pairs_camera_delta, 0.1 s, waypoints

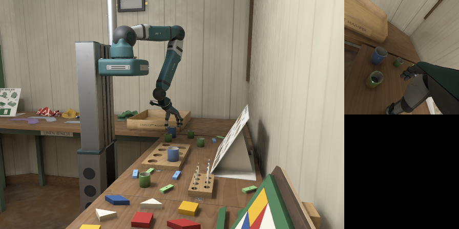R 5 73 1591, 0 99 17, 76 -11 64, 80, tips 15 -1 124, 21 94 125, 4 95 125. Base. Camera 456, 0 -99 -17

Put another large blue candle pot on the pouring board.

position x=-4 y=-18 z=+105 rotation rx=+0.2 ry=-6.9 rz=-1.0 thumb thumb_x=+0 thumb_y=-1 thumb_z=+0 middle middle_x=+0 middle_y=+0 middle_z=+1 | base forward=+1 left=+0 turn_left=+0.0
